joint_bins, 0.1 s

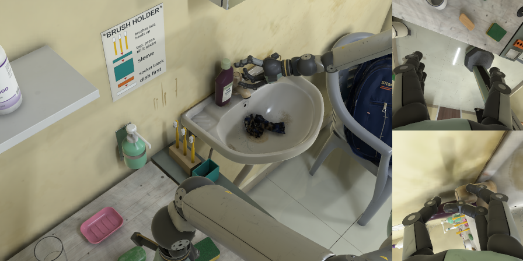R joints 78 65 -118 85 20 1 -92, 721 -373 188, 88 36 -32, -30 -12 -95, 8, tips 0 -42 145, 23 25 146, 0 -16 121, -23 23 145. L joints -19 133 9 108 -62 33 -142, 458 445 339, 0 0 -100, 0 -100 0, 126, tips 0 76 145, 23 -74 147, 0 -74 147, -23 -74 147. Torso joints 860. Base. Camera 232 756 1259, 34 -57 -75, -85 -53 1

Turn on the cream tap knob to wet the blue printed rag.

128 127 128 122 128 139 129 19 128 128 128 128 128 128 128 128 128 128 128 128 128 128 128 128 128 128 128 255 128 128 128 128 128 128 128 128 128 128 128 128 128 128 128 128
